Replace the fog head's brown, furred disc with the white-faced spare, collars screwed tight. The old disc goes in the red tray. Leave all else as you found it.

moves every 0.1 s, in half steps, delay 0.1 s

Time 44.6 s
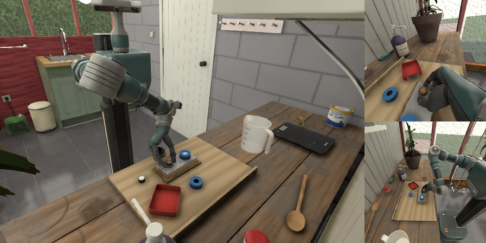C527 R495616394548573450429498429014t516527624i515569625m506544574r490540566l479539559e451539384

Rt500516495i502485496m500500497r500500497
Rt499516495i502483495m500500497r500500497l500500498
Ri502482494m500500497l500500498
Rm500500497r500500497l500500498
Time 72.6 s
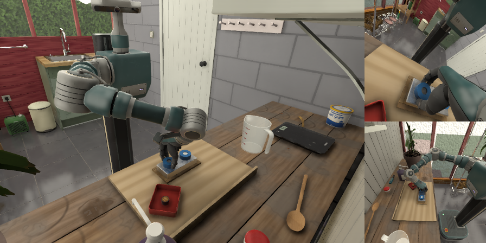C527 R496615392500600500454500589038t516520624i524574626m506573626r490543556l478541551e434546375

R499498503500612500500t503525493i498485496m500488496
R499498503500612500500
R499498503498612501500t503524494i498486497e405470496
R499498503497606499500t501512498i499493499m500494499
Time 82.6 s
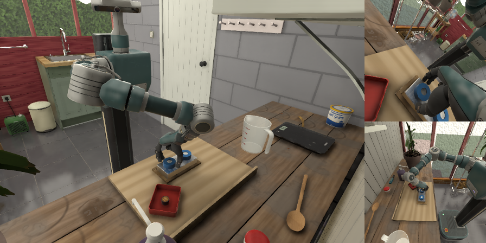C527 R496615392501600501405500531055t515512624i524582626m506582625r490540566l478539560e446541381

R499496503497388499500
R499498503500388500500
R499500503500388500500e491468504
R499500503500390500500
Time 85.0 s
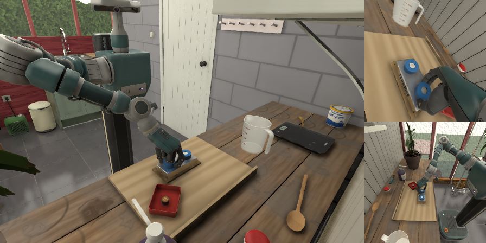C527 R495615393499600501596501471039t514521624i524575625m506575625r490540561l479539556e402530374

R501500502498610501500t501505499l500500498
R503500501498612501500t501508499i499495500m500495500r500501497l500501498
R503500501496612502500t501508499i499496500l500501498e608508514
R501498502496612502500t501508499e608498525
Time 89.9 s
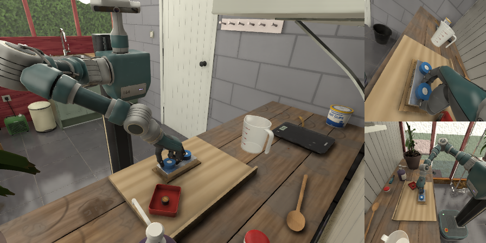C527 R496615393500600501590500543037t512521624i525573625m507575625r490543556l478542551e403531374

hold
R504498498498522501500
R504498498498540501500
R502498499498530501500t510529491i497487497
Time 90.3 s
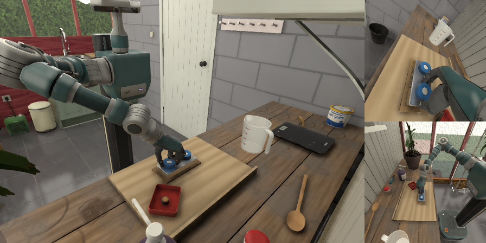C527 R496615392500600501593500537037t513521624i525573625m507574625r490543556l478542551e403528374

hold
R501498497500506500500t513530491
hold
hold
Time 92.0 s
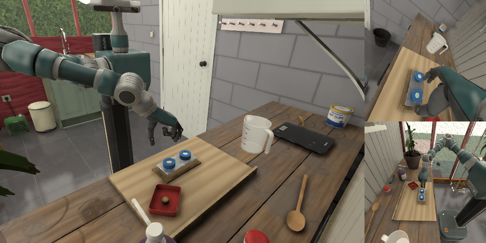C527 R490593395500600500590500544065t514506624i524587626m506587626r490540562l479539557e392522378

Rr500500502
Rr500500502
Rr500500502
Rr500500502l501500501
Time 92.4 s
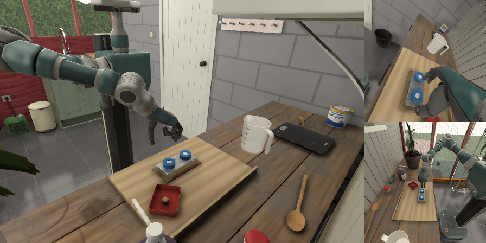C527 R491594396499600500590501544066t515506624i524587626m506587626r490540564l478539559e393522378

R499500503
hold
hold
hold
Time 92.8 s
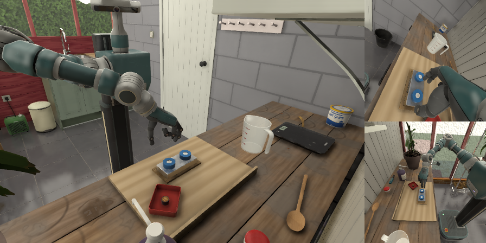C527 R490594396499600500590501544066t515506624i524587626m506587626r490540566l479539560e393522378

hold
hold
hold
hold
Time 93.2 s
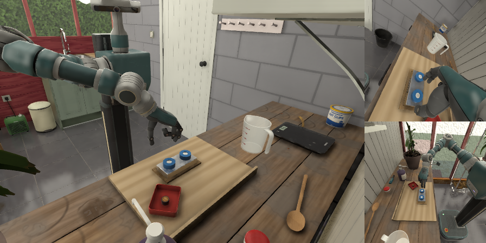C527 R490594396499600500590501544066t514506624i524587626m506587626r490540566l479539560e393522378

done
